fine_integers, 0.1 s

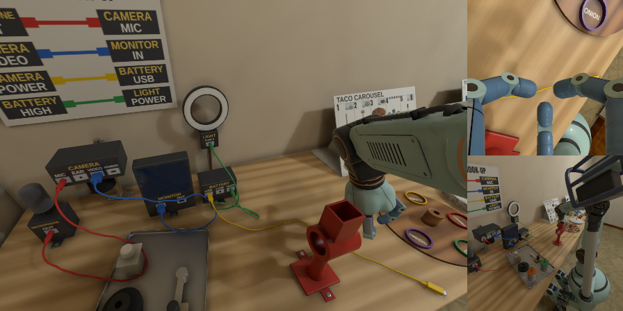R 280 -231 83, -18 -38 -91, -97 -9 23, 21, tips 0 -19 133, 16 9 132, -16 9 132. Base. Camera 106 182 487, 78 -26 -56, -32 -95 0
28033,-23127,8281,20521,-17842,1677,2098,0,-1887,13258,1580,930,13233,-1590,900,13237,0,0,0

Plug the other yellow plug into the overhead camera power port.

23534,-24735,7818,18269,-19867,882,2110,0,-1800,13244,1588,935,13203,-1575,910,13195,-1,-2,-1
